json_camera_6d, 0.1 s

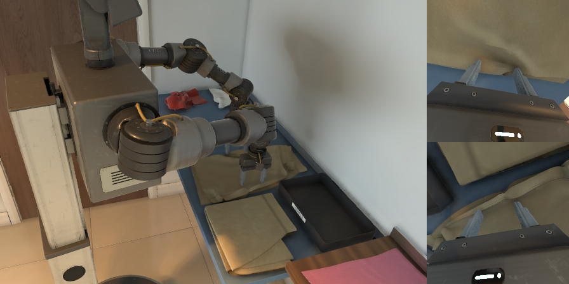R 151 150 1375, -5 83 56, -97 10 -24, 70. L 99 34 1542, -5 83 56, -97 11 -24, 70. Base. Camera 924, 5 -83 -56
{"right": {"position": [0.151, 0.150, 1.375], "rotation": [0.253, 0.550, -0.796, -0.966, 0.097, -0.240], "gripper": 0.070}, "left": {"position": [0.099, 0.034, 1.542], "rotation": [0.258, 0.553, -0.793, -0.965, 0.105, -0.240], "gripper": 0.070}, "base": [0.000, 0.000, 0.000]}

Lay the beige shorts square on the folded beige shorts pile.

{"right": {"position": [0.150, 0.161, 1.384], "rotation": [0.254, 0.550, -0.796, -0.966, 0.099, -0.240], "gripper": 0.070}, "left": {"position": [0.098, 0.047, 1.549], "rotation": [0.258, 0.553, -0.792, -0.965, 0.108, -0.239], "gripper": 0.070}, "base": [0.000, 0.000, 0.000]}
